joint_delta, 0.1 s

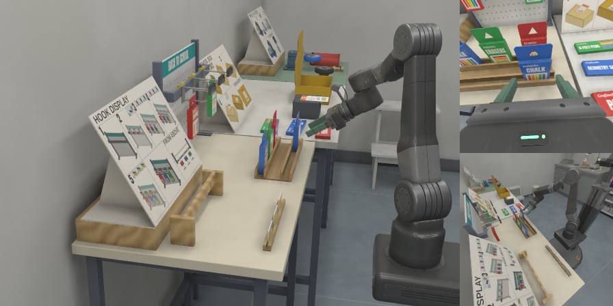R joints 63 23 89 64 56 84, 412 -380 884, 83 2 -55, 2 -100 0, 81. Torso joints 251. Base. Camera 243 1537 1508, 22 -91 -35, -97 -24 1

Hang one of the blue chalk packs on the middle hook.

R476520490509479497500 B500500500
